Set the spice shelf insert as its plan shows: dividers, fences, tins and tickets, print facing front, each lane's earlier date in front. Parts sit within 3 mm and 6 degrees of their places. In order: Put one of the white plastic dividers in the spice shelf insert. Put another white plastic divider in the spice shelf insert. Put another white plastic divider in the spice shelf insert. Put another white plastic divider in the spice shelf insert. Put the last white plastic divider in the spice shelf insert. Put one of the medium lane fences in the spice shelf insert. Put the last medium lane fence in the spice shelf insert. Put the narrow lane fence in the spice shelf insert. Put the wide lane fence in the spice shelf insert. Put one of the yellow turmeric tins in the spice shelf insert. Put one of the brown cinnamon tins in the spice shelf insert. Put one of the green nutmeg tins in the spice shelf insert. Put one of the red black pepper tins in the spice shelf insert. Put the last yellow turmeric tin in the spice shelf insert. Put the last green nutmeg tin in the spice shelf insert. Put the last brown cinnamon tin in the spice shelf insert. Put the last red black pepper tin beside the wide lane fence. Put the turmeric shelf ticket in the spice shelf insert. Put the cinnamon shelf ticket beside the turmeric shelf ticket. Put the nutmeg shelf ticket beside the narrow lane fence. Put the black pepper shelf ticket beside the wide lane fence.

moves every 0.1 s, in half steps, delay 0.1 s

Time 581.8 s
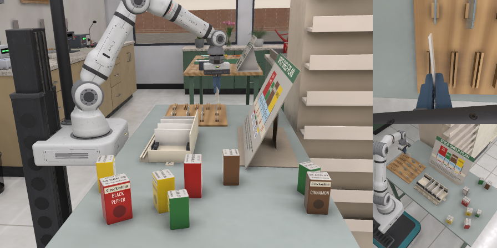C517 R528584629500600500400500490002e447486603

R455476423499462502500
R458480423499462502500
R457480422500462500500
R457480422500462500500
R457480422499462502500
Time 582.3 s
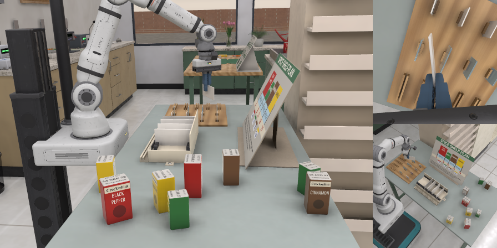C517 R515577606500600500412500453002e433479593

R457480422499462502500
R457480422500462500500
R457480422498462499500
R458482423497462501500
R458482423497462501500
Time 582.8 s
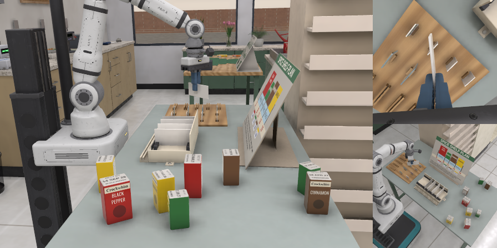C517 R504573587500600500431500427002e420475587

R457484422499462502500
R457486422499462502500
R458490423499462502500
R461496422498462499500
R461506422498462499500
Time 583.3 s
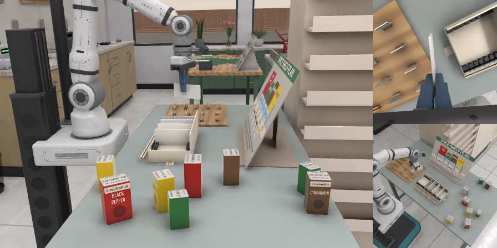C517 R491570564500600501465501406002e409473585

R464518425497464501500
R471532429499466502500
R482548444499474502500
R491560460497482501500
R500552478497490501500
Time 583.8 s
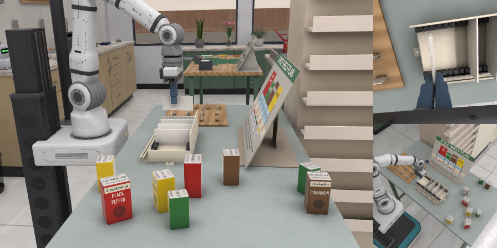C517 R486580550500600500488500401002e412474582

R503536492
R501516498
R500504500
hold
hold
